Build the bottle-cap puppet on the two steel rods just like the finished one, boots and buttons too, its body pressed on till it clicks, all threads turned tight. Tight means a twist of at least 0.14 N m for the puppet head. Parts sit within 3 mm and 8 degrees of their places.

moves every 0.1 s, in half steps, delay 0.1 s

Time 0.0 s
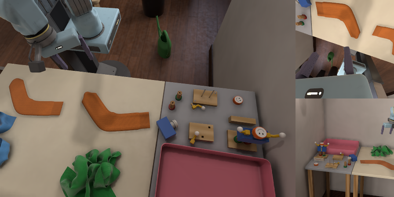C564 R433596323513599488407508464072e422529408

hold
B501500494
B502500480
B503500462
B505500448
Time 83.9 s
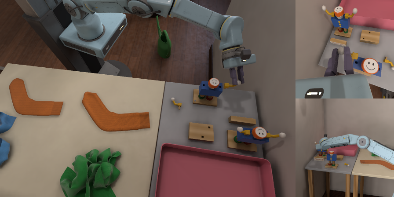C564 R576632326516551415403492477016e491591393

R500506508
hold
hold
hold
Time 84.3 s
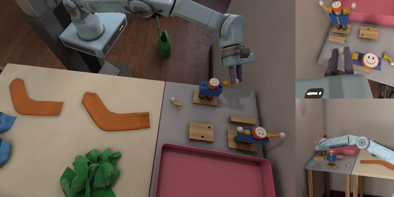C564 R576633328514552416403491479016e492592395

hold
R493500501
R487500501
R490500501499502499500
R497504500
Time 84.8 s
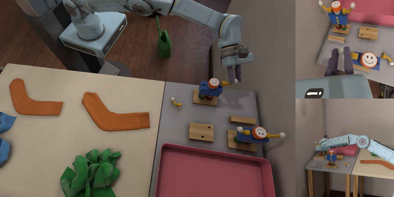C564 R574633328514552416403491478016e491590394

R500510500500500500500
R499514499
R500516500
R500516500
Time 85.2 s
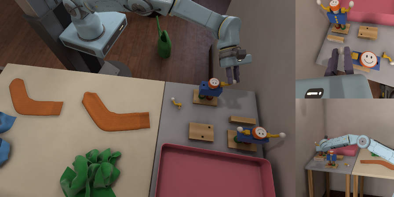C564 R574635328514552416403492479016e491590394

R500516500
R500516500
hold
hold
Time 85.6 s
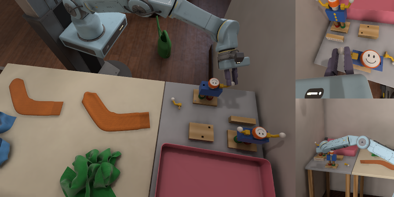C564 R574638328514552416403492479016e492591394

R500502500501500499514
hold
R497502500
R497500500
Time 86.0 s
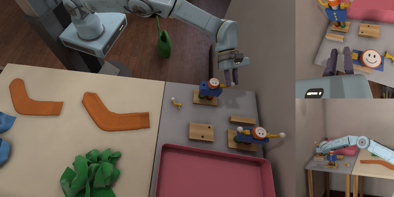C564 R574639328514552416403492479023e491591394

R499498501
R497490514
R489480526
R470474530501494501500
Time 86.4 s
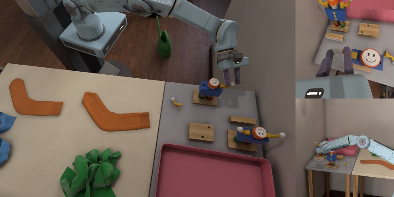C564 R573638329514552416403492479030e491590394

R452476525504488502500
R434480511508484500500
R423488505510480499500
R415498499510478499500e418418475
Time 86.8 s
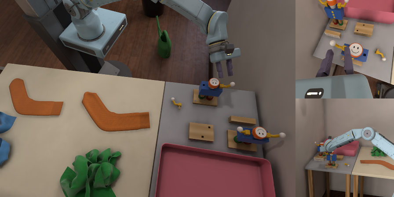C564 R564633334520555419405492471030e481572394

R407514499510474499500e412428472
R398530498510472499500e414442471
R404546499507474499500e425464466
R408560497506474497500
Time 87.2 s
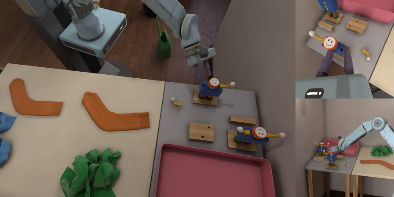C564 R543636334535560428412496453030e463556388

R417574498506476497500
R421580499504478496500
R426582500502478496500
R436574499502482496500
